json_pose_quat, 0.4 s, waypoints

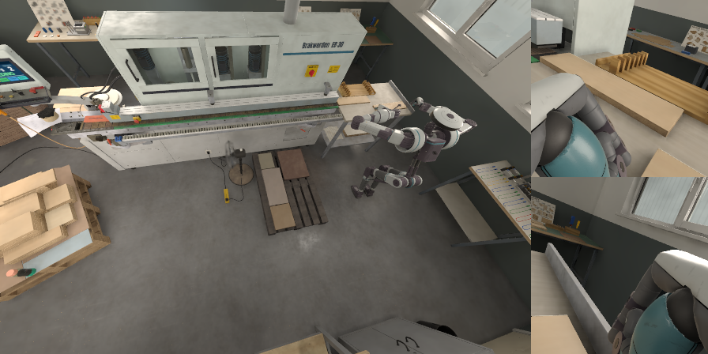R 755 -405 971, 50 -7 -86, 72 -52 47, 0, tips 30 54 100, 26 60 154, 8 55 93. L 701 79 967, 63 -34 -70, -55 -83 -10, 0, tips 29 -54 100, 26 -60 154, 9 -55 93. Base. Camera -753 1813 2396, 43 -14 -89, -15 -99 9
{"right": {"position": [0.755, -0.405, 0.971], "rotation": [0.160, 0.845, 0.465, 0.210], "gripper": 0.000, "thumb": [0.030, 0.054, 0.100], "index": [0.026, 0.060, 0.154], "middle": [0.008, 0.055, 0.093]}, "left": {"position": [0.701, 0.079, 0.967], "rotation": [0.069, 0.876, -0.287, 0.381], "gripper": 0.000, "thumb": [0.029, -0.054, 0.100], "index": [0.026, -0.060, 0.154], "middle": [0.009, -0.055, 0.093]}, "base": [0.000, 0.000, 0.000]}

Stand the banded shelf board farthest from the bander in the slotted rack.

{"right": {"position": [0.760, -0.404, 0.927], "thumb": [0.029, 0.054, 0.100]}, "left": {"position": [0.708, 0.073, 0.923], "rotation": [0.068, 0.877, -0.285, 0.380], "thumb": [0.029, -0.055, 0.100], "index": [0.026, -0.059, 0.153]}}
